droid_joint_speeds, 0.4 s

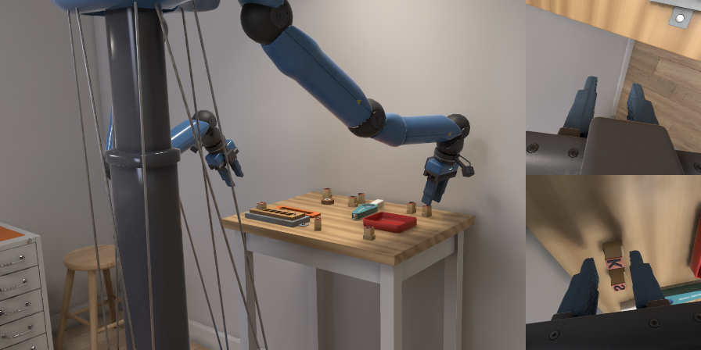R joints 17 42 45 19 -91 -101, 649 -318 56, 4 33 -94, -99 11 0, 37. L joints 3 -25 136 1 -79 -93, 389 227 105, 53 1 -85, -85 1 -53, 37. Torso joints 698. Base. Camera -938 -1134 475, 72 67 -19, 68 -74 -4

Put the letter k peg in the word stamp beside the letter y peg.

[-0.03, 0.04, -0.26, 0.01, 0.22, -0.03, 0.61, 0.00, 0.00, 0.00, 0.00, 0.00, 0.00, 0.61, 0.000, 0.000, 0.000, 0.000]
